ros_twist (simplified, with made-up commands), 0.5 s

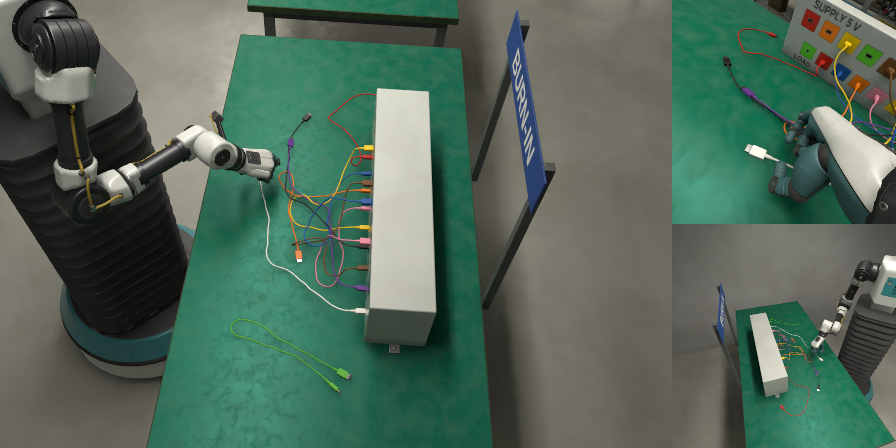R 341 -276 32, 13 26 -96, 89 -45 0, 15, tips 18 26 106, 17 69 108, 6 43 74, -10 40 66, -21 39 59. Base. Camera -227 -1219 1344, 39 43 -82, 77 -64 3

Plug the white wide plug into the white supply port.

twist: {linear: {x: 0.004, y: 0.005, z: -0.008}, angular: {x: 0.00, y: 0.00, z: 0.02}}
gripper: {position: 0.015}
thumb: {thumb_x: 0.000, thumb_y: 0.000, thumb_z: 0.000}
index: {index_x: 0.000, index_y: 0.000, index_z: 0.000}
middle: {middle_x: 0.000, middle_y: 0.000, middle_z: 0.000}
ring: {ring_x: 0.000, ring_y: 0.000, ring_z: 0.000}
little: {little_x: 0.000, little_y: 0.000, little_z: 0.000}
cmd_vel: {linear: {x: 0.000, y: 0.001}, angular: {z: 0.000}}
